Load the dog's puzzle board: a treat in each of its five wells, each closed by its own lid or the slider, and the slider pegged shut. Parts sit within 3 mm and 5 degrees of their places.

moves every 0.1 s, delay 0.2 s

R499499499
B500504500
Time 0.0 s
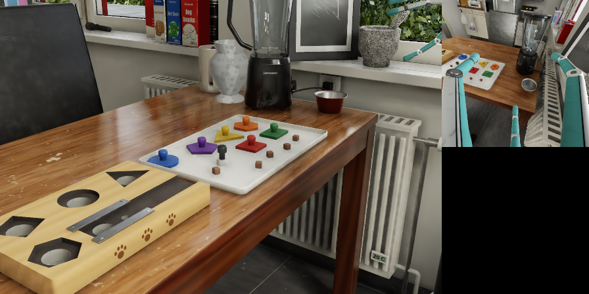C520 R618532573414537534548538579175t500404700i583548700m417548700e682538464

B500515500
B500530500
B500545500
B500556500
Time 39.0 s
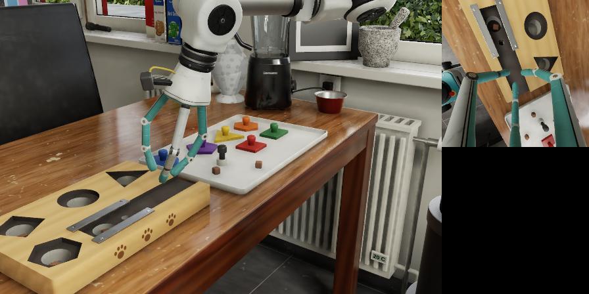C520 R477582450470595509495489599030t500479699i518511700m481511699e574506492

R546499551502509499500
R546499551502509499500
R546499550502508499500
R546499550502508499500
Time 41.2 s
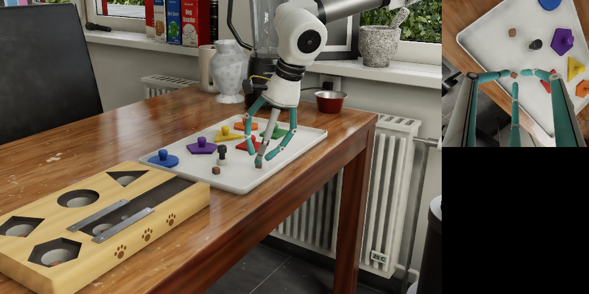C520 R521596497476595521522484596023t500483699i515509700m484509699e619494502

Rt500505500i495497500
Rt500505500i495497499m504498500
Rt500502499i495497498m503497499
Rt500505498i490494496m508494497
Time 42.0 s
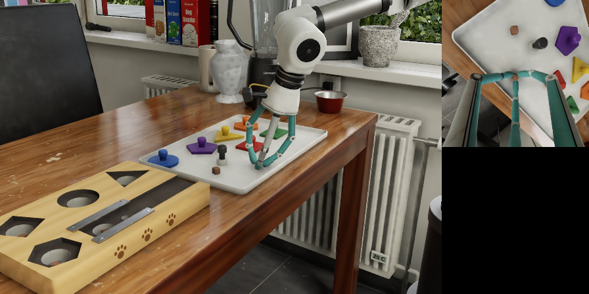C520 R521600497476595521522484596013t500489698i510506700m487508699e619496501

R499484499
R496471497t500505499i491496497m510495497
R490463493
R478458485
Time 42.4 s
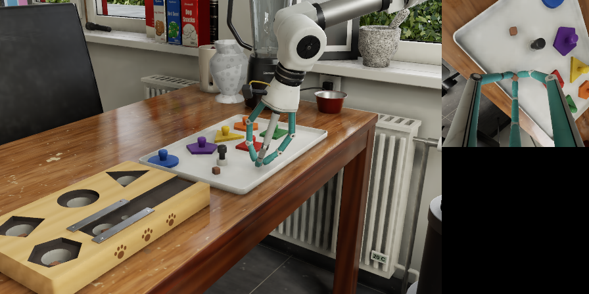C520 R521596497476595521522484596013t500488698i510506699m486507699e619494502

R465460478499500501500i491497497
R454470471498499501500
R447482467498499501500
R444492464497499501500
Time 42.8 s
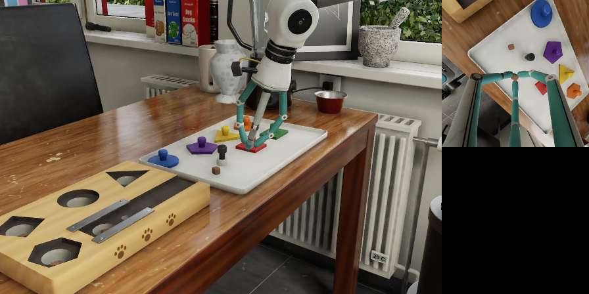C520 R512584491475595520522485597014t500488699i510506699m486508699e612494503

R442497463497499502500
R442498463
R442498462498498502500
R443498462498498502500
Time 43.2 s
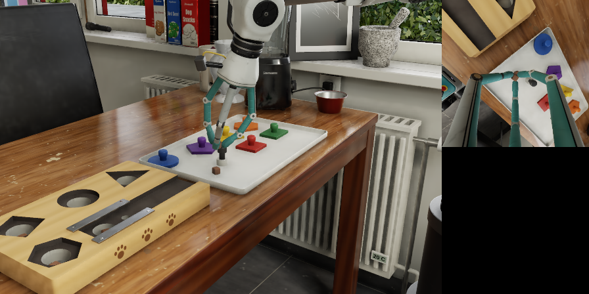C520 R493582480473595516521489597014t500488699i510506699m486508699e594500500

R443498462497498502500
R443499461497499502500
R444499461497499502500
R444499460497499502500
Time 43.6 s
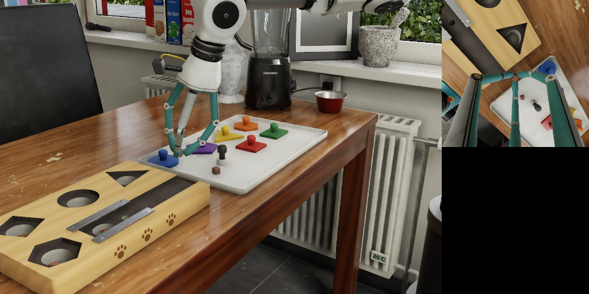C520 R474582468471595513519492598014t500488699i510506699m486508699e576505493

R444498460497498502500
R444499460m512495496
R444499460498498502500
R446504460497499502500
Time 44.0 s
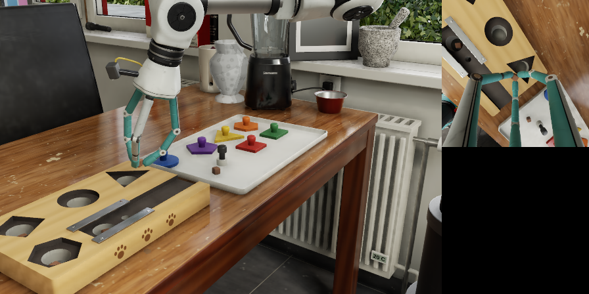C520 R455582456470595509518496598014t500488699i510506699m486508699e559506484

R450510462497499501500
R461518470t499507498i489495496m514493495
R474523480499499501500t499508497i488495495m515492494
R487524489i487494495
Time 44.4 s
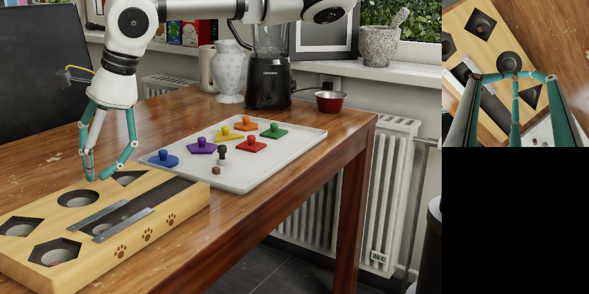C520 R438585444469595506516499599014t500488699i510506699m486508699e544506471

R495522495t499506498i489496496m514493495
R499514498t499504499i492497497m511495496
Rm512494496
R501502499m512494495
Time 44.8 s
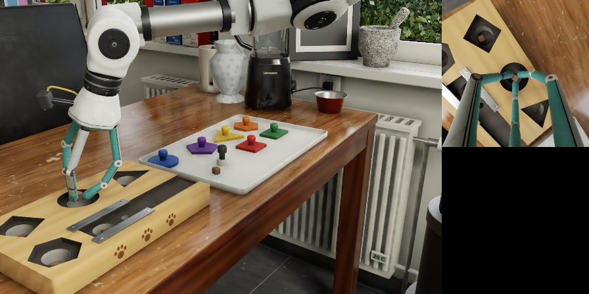C520 R435592441469595505516500599013t500488699i510507699m487508699e541508467

hold
hold
Rm510495496
hold
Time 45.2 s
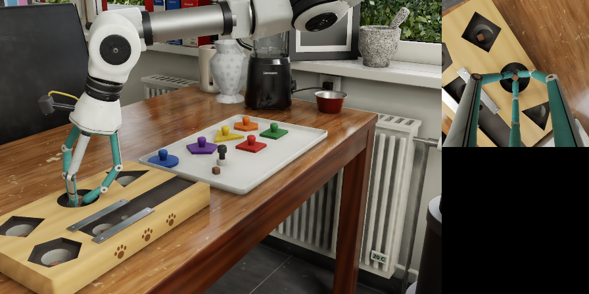C520 R435593441468595505516500599014t500488699i511506699m488508698e541509467

Rt500504499i493498498m507496498
R500499499t500501499i498499499m502499499
R500498499t500499500i501500500m499500500
R500497499t500499500i501501500m499501500
R500495499t500498500i501502500m498501500
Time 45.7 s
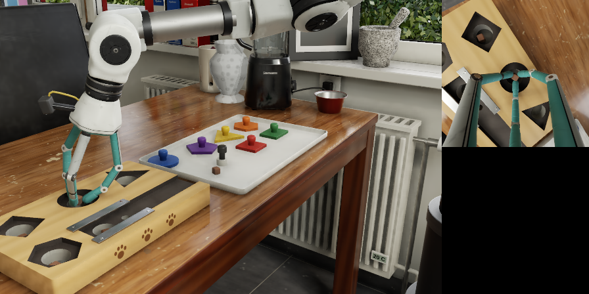C520 R435593441468595505516500599015t500487699i512506700m487508698e541509466

R500492499t500498500i502502500m498501500
R501488499t500494500i506504500m495503500
R503482501t500494501m496502501
R508476504t500495500e507496512
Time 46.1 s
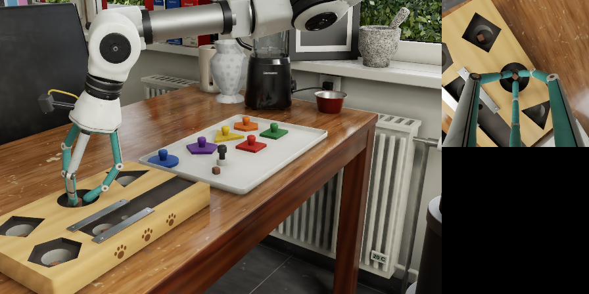C520 R435592441468595505516500599020t500485699i514508700m485509698e541508467

R519474514501499500500t500498500
R532477525503498499500
R544484535504497499500
R550491539504497499500
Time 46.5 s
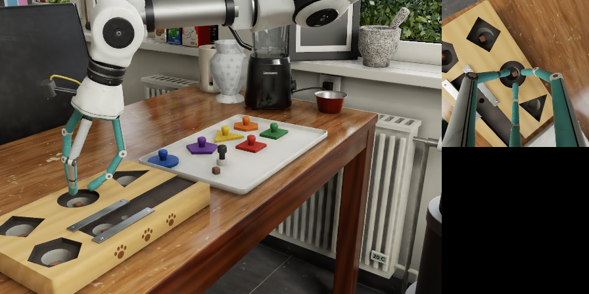C520 R438585444468595506515499599031t500479699i519511700m481511699e546507473

R553496541504497499500
R554499540504497499500
R554499540504497498500
R554499540504497498500e552495528
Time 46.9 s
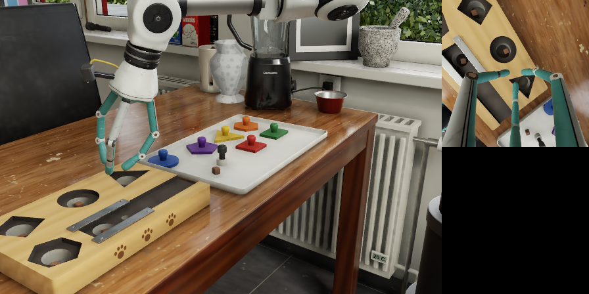C520 R454582457468594509512495599031t500479699i519511700m481511699e561505486

R554499540504497498500
R554499539504497498500
R554500539504497498500
R554502538504498498500
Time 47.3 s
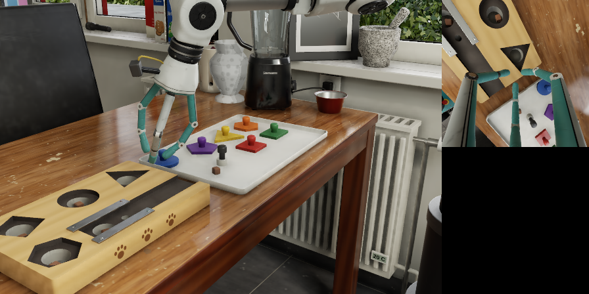C520 R472582470469594512509490599031t500479699i519511700m481511699e579503495

R551510536504498498500
R546519532503498498500
R536527524502498498500
R524529515
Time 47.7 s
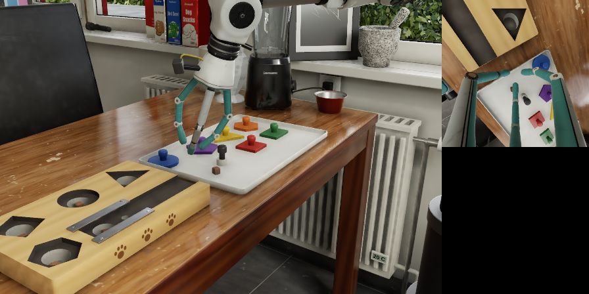C520 R489584483471594516506485599031t500479699i519511700m481511699e595499500

R513526507501499499500
R506520502
R502512500
hold
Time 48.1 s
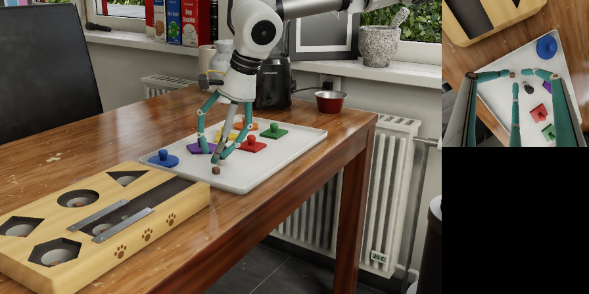C520 R497593489472595516504484599031t500479699i519511700m481511699e600500500

hold
hold
hold
R500508499t500504500i495497500m504498500
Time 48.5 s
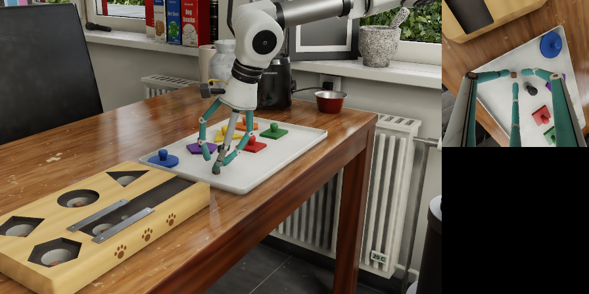C520 R497595489472595517504484599031t500479699i519511700m481511699e600501500

R500515499
R500515499t500504500i495497500m504497500
Rt500504500i495497500m504497500
Rt500504500i495497500m504497500
Rt500499500i499500499m504498500
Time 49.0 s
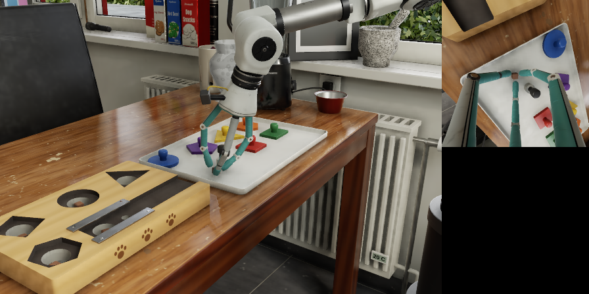C520 R497599489472595516504484599020t500483699i514508700m486508699e599503499

Ri500500499m504498500
Rt500503499i494496498m504498499
Rt500508498i488493496m508495496
Rt500512496i484490494m512493494
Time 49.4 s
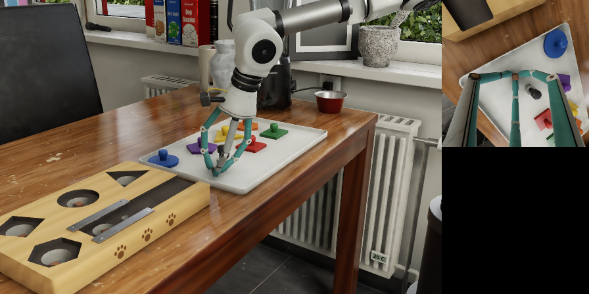C520 R497599489472595516504484599016t500484699i513508699m490506699e599503499

R500495499t500511497i486491495
R500488499t500507498i491493497m506497498
R497476497
R492464495i492492496
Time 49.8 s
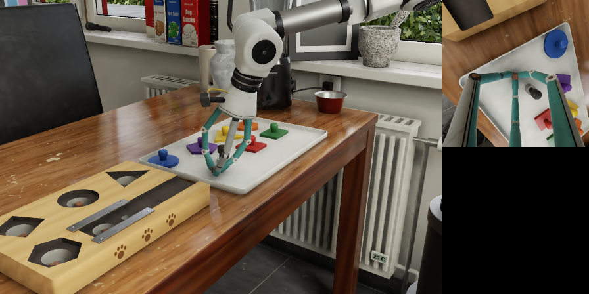C520 R497599489472595516504484599011t500486699i510507699m492505698e599502499

R481458489500501501500
R467458482499501501500
R453466475498501501500
R444478470497501500500
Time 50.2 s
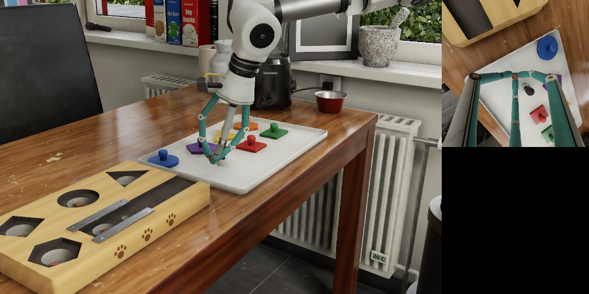C520 R494589487471594517504484599012t500486699i510507699m491505698e596499500

R439489467497502500500
R437496465497502500500
R437500464497502501500
R439505465497501501500
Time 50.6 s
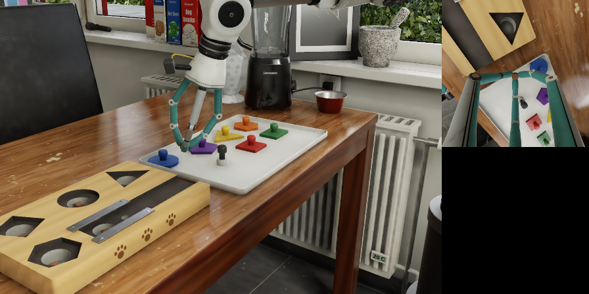C520 R476582478471595514506487599012t500486699i510507699m491505698e578501496

R447513469497501502500
R461521477
R476525485t500508498i491491496m507497498
R489525492t500509497i490490495m509497497
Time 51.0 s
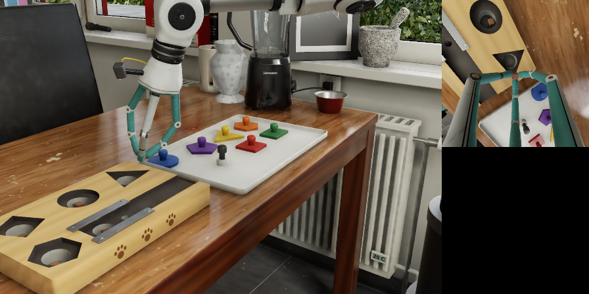C520 R457585468471595511507491599012t500486699i510507699m491505698e561504486

R496519496t500507498i492491496m506498498
R500511498
hold
Ri491491496
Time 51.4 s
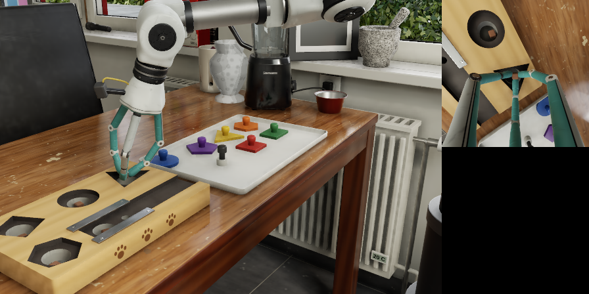C520 R452592465470595510508492599012t500486699i510507699m492505698e558507483

hold
R500499499
Rt500506498i493493497m504498498
Rt500502499i498498499m501499499
R500497499t500499500i501500500m499500500
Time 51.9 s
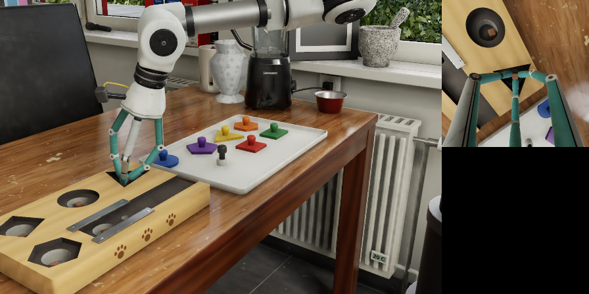C520 R452593465470595510508492599012t500486699i510507699m491505698e558507483

R500496499t500499500i501501500m499501500
R500495499t500498500i502501500m498501500
R500492499t500498500i502501500m498502500
R501488499t500494500i506503500m494504500
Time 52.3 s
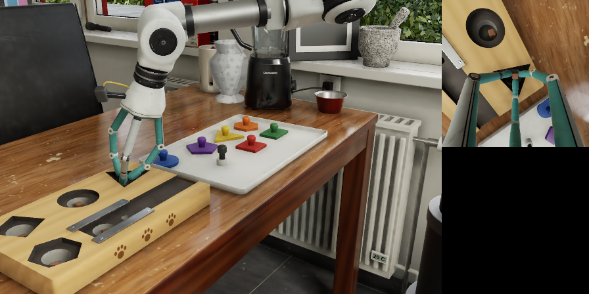C520 R452592465470595510508492599016t500484699i512508700m490506698e558507483

R502481502500501500500t500495500m493504501
R504475507499503500500t500498501i504502500m494503501
R511473520498509500500t500500501i502500500
R519475535498515501500
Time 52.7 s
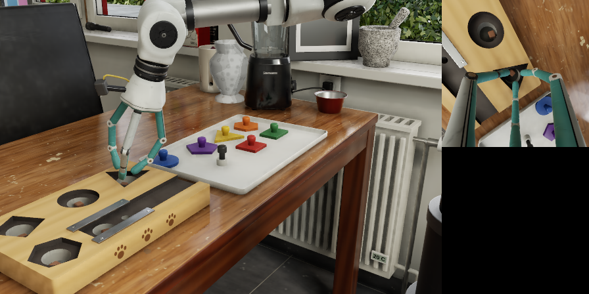C520 R452588466470595510509492599029t500478699i518511700m483510699e559505485

R526482547498520502500
R530489554497522502500
R532495556497523502500e537499517
R532498556497523502500
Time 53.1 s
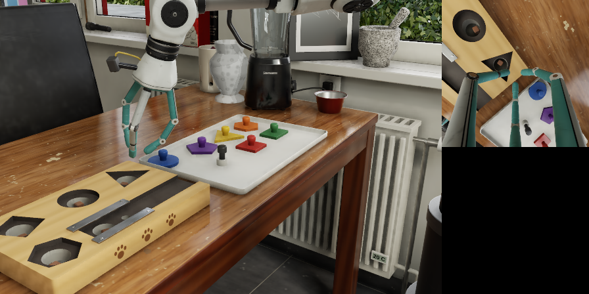C520 R460581480471595514527495596030t500479700i519511700m482510699e567502491

R533499556497523502500
R532499556497524503500
R533499556497524503500
R534499556498524503500
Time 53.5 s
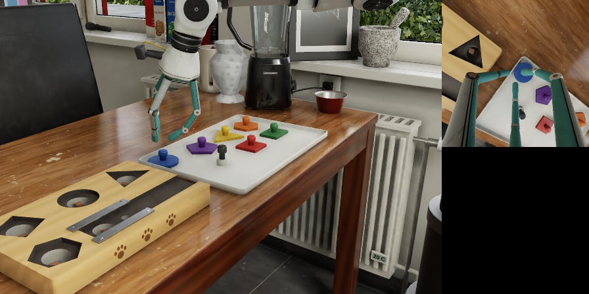C520 R470581498472594517551499586030t500479700i519511700m482510699e579502496

R534499555498523503500
R534499554498523503500
R535499554498523503500
R535498554498524503500
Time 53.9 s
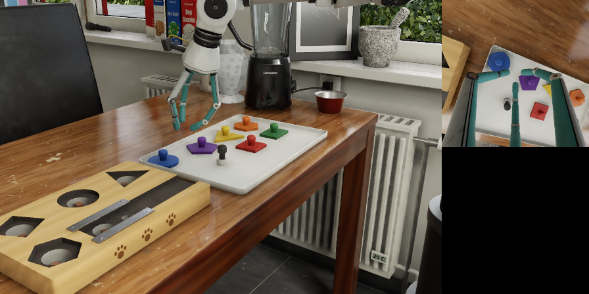C520 R482581517474594522572504569030t500479700i519511700m482510699e589500499

R536498554498524504500
R536499553498524504500
R536499552498523504500
R537498553498523504500
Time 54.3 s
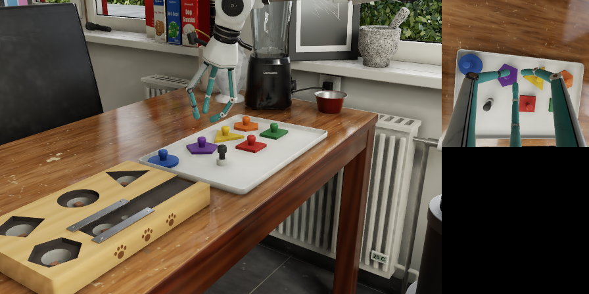C520 R494581535476594526587509548030t500479700i519511700m482510699e598498501

R537498553499524504500
R537499552499524504500
R537503550499523504500
R536507547499522504500
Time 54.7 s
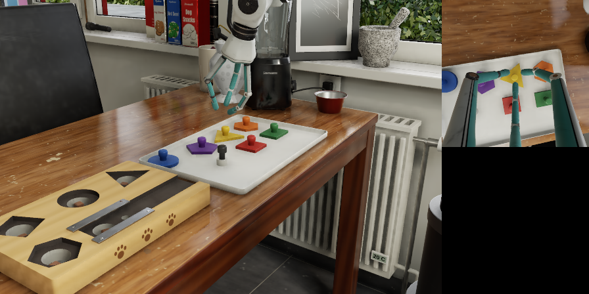C520 R506581553480593529596514523030t500479700i519511700m482510699e604496502

R530513539499518503500
R523518529500514502500
R513519516
R507517507501504501500
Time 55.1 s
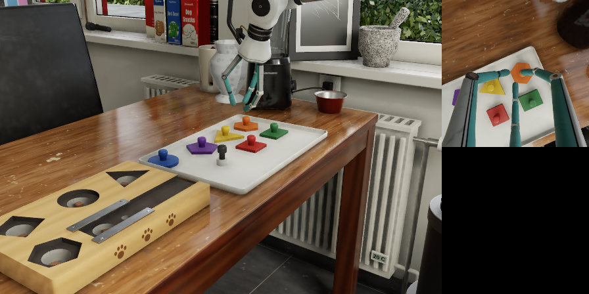C520 R516585567483593532598518501030t500479700i519511700m482510699e606496502

R503510502
hold
hold
hold
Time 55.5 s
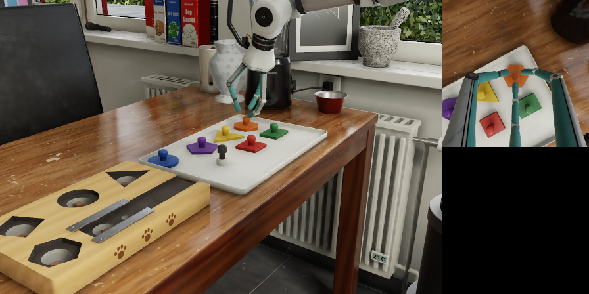C520 R518590569483593533598519498030t500479700i519511700m482510699e605498501

R500512498t500504500i497498500m502499500
R500523498t500506500i495497500m504498500
R500524498500501499500t500506500
R500515498t500506500i495497500m504498500
Rt500502499i499499499m500499500
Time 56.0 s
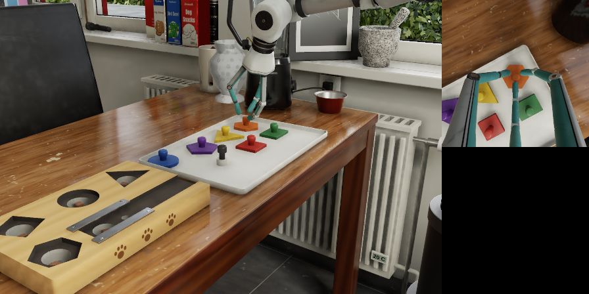C520 R518594569483593533598519498022t500483700i515508700m485509699e603500500

R500500498500500500500t500506497i491495496m507495497
Rt500512495i483491493m514491494
R500499498t500517494i479489491m520489492
hold
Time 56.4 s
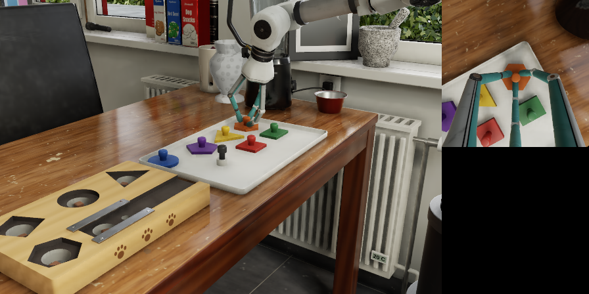C520 R518597569484593533598518497017t500486699i513507699m487507699e602501500

Rt500510497i486493495m513493496
R501494499i486492495
R500487499
R499475497
R496464492500499500500
